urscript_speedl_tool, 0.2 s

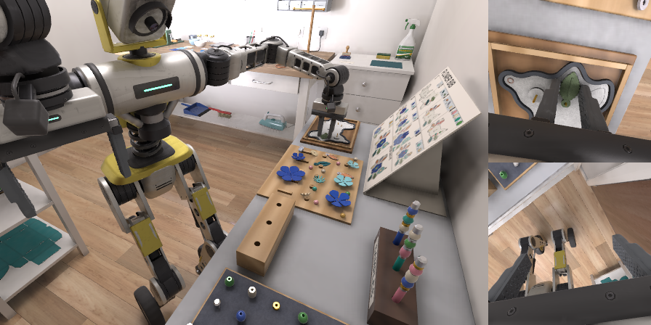R -227 220 272, 0 100 0, -73 0 -68, 110. L 295 429 830, 0 100 0, -86 0 51, 26. Base. Camera 457, 0 56 83, 100 0 0

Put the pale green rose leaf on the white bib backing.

speedl(in_tool([0.000, 0.000, 0.000, 0.00, 0.00, 0.00]), a=5) # right
rq_move(0) # right
speedl(in_tool([0.000, 0.000, 0.000, 0.00, 0.00, 0.00]), a=5) # left
rq_move(159) # left
set_base([0.000, 0.000, 0.00])
